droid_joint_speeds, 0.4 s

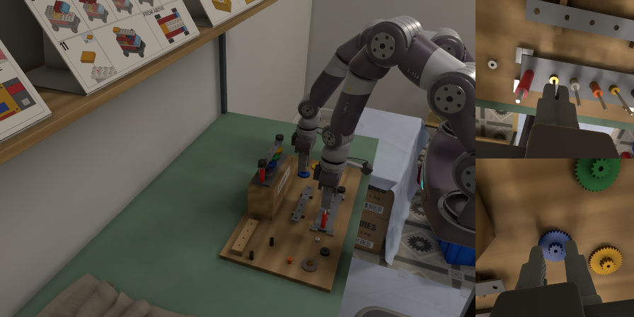R joints -4 45 28 78 0 29 4, 496 -159 54, 0 0 -100, 1 -100 0, 24. L joints -24 35 20 111 -2 13 28, 372 50 86, 1 1 -100, 2 -100 -1, 2. Torso joints 747. Base. Camera 253 937 789, 34 -77 -54, -91 -40 -1

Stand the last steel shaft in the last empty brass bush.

[0.00, 0.00, 0.00, 0.00, 0.00, 0.00, 0.00, 0.74, 0.00, 0.07, 0.03, -0.04, -0.01, -0.06, 0.01, 1.00, 0.000, 0.000, 0.000, 0.000]
